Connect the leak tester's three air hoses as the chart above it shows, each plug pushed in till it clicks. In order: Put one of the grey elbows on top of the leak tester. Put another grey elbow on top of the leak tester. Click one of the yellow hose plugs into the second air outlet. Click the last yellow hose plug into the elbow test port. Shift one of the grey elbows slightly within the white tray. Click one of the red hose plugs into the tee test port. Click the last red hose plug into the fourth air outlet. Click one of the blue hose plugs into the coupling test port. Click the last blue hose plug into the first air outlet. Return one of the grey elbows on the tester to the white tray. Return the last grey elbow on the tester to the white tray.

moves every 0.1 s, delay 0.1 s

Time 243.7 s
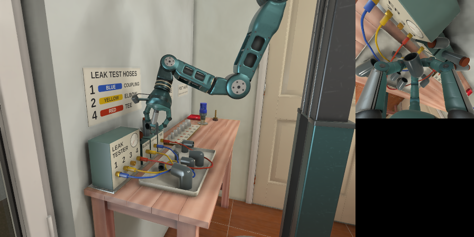C514 R481558443480595523511478597025t500480651i518511651m482511651e556516444

R544518526
R543518525
R543518525
R543518525500499500500
R544519525
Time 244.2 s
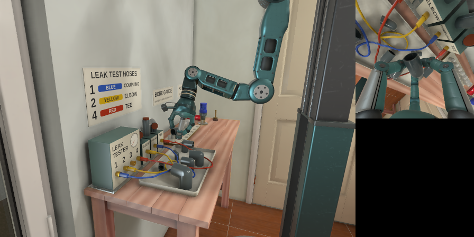C514 R505568458480595523510478597025t500480651i518511651m482511651e579521444

R543518525
R543518526501500499500
R542518525501499499500
R535521520
R526524516
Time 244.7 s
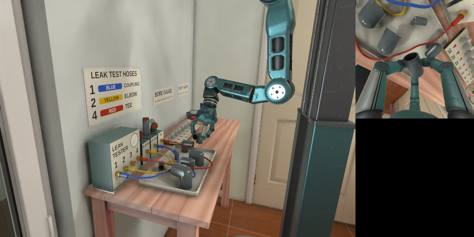C514 R529578471479595523508478597025t500480651i518511651m482511651e593520435

R515528511
R505529506
R500525503
R499518502
R499512501
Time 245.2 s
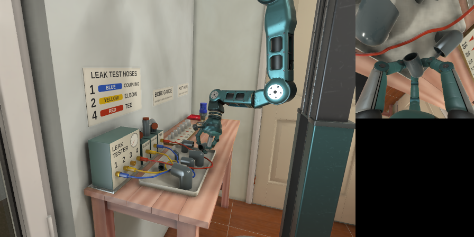C514 R534592475480595523508478597025t500480651i518511651m482511651e593520433

R500508500
R500504499
R500501500
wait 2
Rt500517492i477487486m522488487
Rt500513494i481490489m518490490
Rt500509496i487493493m513493494
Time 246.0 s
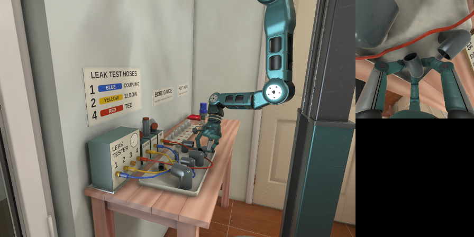C514 R534595476480595524508478597026t500479651i519511651m481511651e592520434

Rt500503499i495497498m505498498
Rt500500499i500500501m499500500
Rt500499500i501500500
Rt500499500i501501500m499501500
Rt500499500
Ri500500499
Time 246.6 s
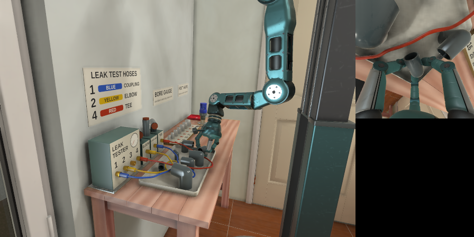C514 R534595476480595524508478597031t500477652i521512652m479512652e592520434

Ri500500499
Rt500498500i501501500m498501500
Rt500495500i503502500m496502500
Ri504502501
Rt500496501m497502501
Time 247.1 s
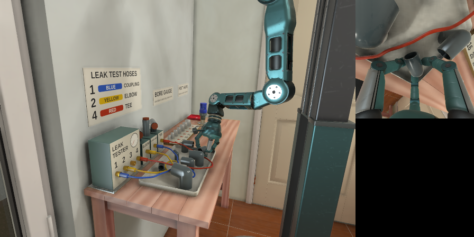C514 R534595476480595524508478597036t500473652i523513652m477513652e592520434

Rt500496501i504502501m496502501
hold
Ri503502500
Rt500499500
Rt500498500i502501500m498501500
Rt500497500i502501500m497502500
Ri502501500
hold
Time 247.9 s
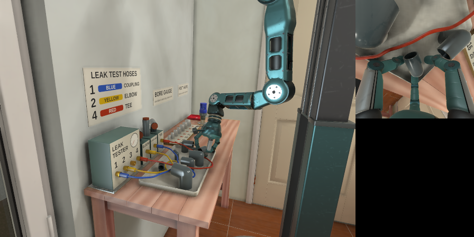C514 R534595476480595524508478597050t500466652i529517653m471517653e592520434

R500499500
R502492498
R505484497
R508477495
R508472495
R507470495
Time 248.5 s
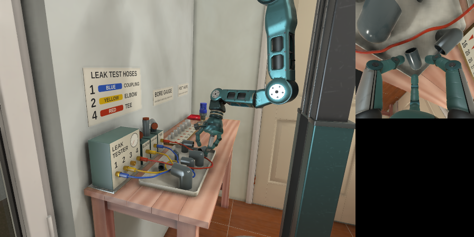C514 R536589474480595524508478597052t500466652i530517653m470517653e594519431

R503469497501500501500
R491469502504499505500
R479469508506498509500
R471468512507497511500
R467467515507497513500
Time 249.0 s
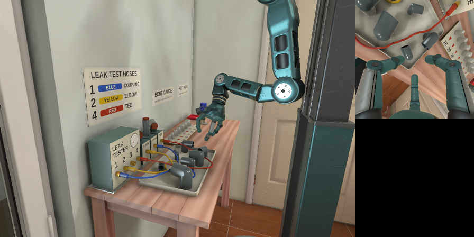C514 R533572474473592528508473596052t500466652i530517653m470517653e597518429

R468469514506497513500
R472472512505497512500
R479479509504498509500
R486486506503499506500
R493493503
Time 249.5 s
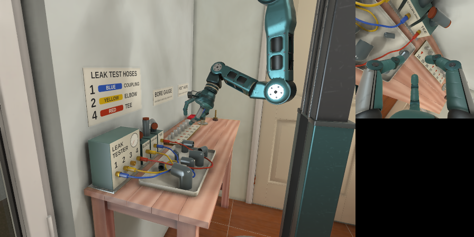C514 R517556481453581535510465593052t500466652i530517653m470517653e593520434

R498498501500500501500
hold
hold
hold
hold
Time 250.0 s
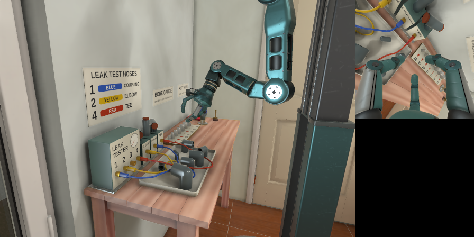C514 R515554482450579536511465593052t500466652i530517653m470517653e592520434

hold
hold
hold
hold
hold
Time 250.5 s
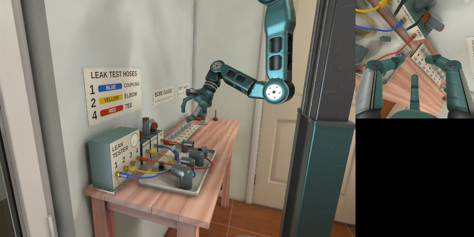C514 R515554482450579536511465593052t500466652i530517653m470517653e592520434

done
